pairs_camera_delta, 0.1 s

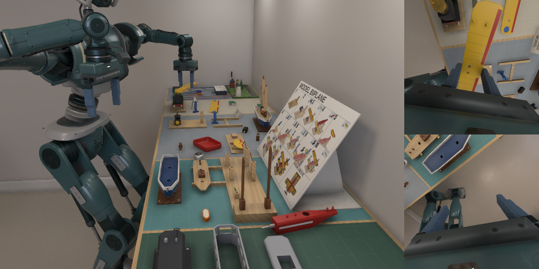R -263 -77 902, 2 94 34, -29 33 -90, 110. L -77 -244 1640, 2 94 34, 96 8 -28, 45. Base. Camera 500, -2 -94 -34

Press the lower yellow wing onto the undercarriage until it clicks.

R: position x=+0 y=+0 z=+0 | L: position x=+0 y=+0 z=+0 grip=-9 | base forward=+22 left=-33 turn_left=+3.3
